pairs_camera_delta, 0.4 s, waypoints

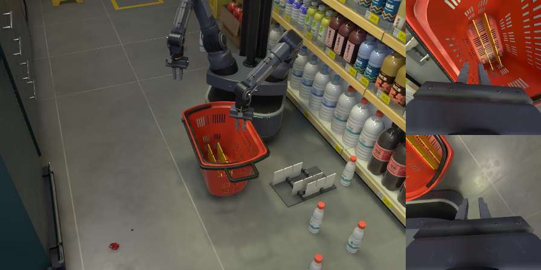R -134 -310 2147, 0 75 66, -97 -17 19, 24. L 187 -35 1984, 0 76 65, -96 -17 20, 22. Base. Camera 1664, 0 -75 -66

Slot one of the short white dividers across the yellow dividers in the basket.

R: rotation rx=+0.0 ry=-0.1 rz=+0.1 | L: position x=+96 y=-14 z=-18 rotation rx=+0.2 ry=+13.0 rz=+11.4 | base forward=+0 left=+0 turn_left=+0.0
